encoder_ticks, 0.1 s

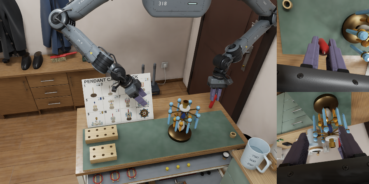R joints 8 62 -56 118 -40 -11 23, 248 -154 300, 1 62 -79, -100 2 0, 60. L joints -25 58 -44 126 -4 -58 -105, 189 245 249, 25 -3 -97, 5 -100 4, 19. Torso joints 771. Base. Camera 1083 -220 1016, -78 4 -63, 3 100 2
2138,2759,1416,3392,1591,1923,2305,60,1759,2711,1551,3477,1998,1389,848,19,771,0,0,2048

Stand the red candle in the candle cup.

2138,2759,1416,3392,1591,1923,2305,60,1812,2655,1452,3535,2120,1253,779,10,771,0,0,2048
